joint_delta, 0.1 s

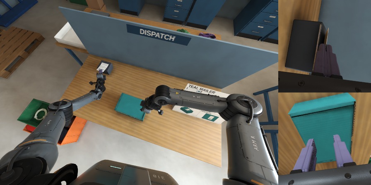R joints 74 23 -100 110 -63 -20 91, 367 6 980, 5 27 -96, -99 17 0, 36. L joints 40 37 -91 48 40 -31 -9, 666 470 895, 90 38 -22, 26 -3 97, 0. Torso joints 559. Base. Head 10 69. Camera 215 10 1666, 36 6 -93, 18 -98 0

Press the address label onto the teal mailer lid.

R500500500499500500500500 L508552503600511465462499 B500500500
